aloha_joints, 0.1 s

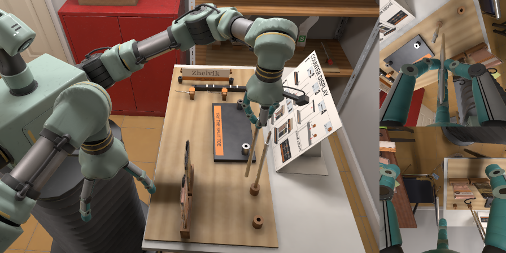R joints 113 21 -74 107 -111 134 133, 378 -57 1171, 0 0 -100, 0 100 0, 142, tips 0 -82 147, 71 41 147, -71 41 147. L joints 120 37 -101 69 -119 133 -77, 557 302 1167, 0 0 -100, 50 -87 0, 6, tips 0 11 146, 10 -6 146, -9 -5 146. Torso joints 350. Base. Camera 717 -245 1730, -39 56 -73, 83 56 -2
[2.098, 0.654, -1.770, 1.204, -2.085, 2.317, -1.345, 0.04, 0.000, 0.011, 0.146, 0.010, -0.006, 0.146, -0.009, -0.005, 0.146, 1.976, 0.373, -1.288, 1.867, -1.934, 2.338, 2.323, 1.00, 0.000, -0.082, 0.147, 0.071, 0.041, 0.147, -0.071, 0.041, 0.147, 0.350, 0.000, 0.000, 0.000]

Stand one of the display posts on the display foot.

[2.188, 0.813, -1.842, 1.314, -2.095, 2.359, -1.434, 0.00, 0.000, -0.002, 0.139, -0.006, 0.004, 0.135, 0.007, 0.003, 0.136, 1.977, 0.373, -1.289, 1.866, -1.934, 2.338, 2.322, 1.00, 0.000, -0.082, 0.147, 0.071, 0.041, 0.147, -0.071, 0.041, 0.147, 0.350, 0.000, 0.000, 0.000]
